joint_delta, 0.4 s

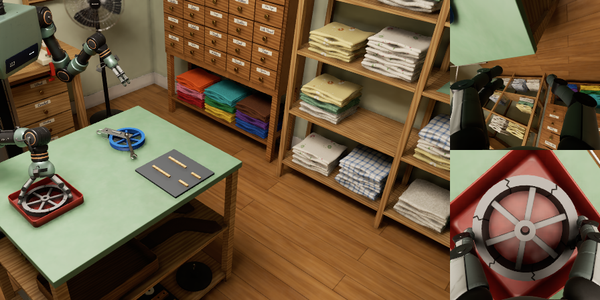R joints 16 35 88 14 -92 149, 526 -530 22, 18 -35 -92, -89 -45 0, 126, tips 0 -87 138, 12 85 140, -12 86 139. L joints 3 15 136 13 -105 -40, 475 270 137, 55 1 -84, -54 77 -34, 73, tips 0 45 146, 12 -44 146, -12 -45 146. Torso joints 660. Base. Camera 1434 -1553 1087, -19 81 -56, 97 25 4

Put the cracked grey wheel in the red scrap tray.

R498497495497507500500t500515507i500486506m500491505 L500499499499500499501t500500500i500500500m500500500 B500500500
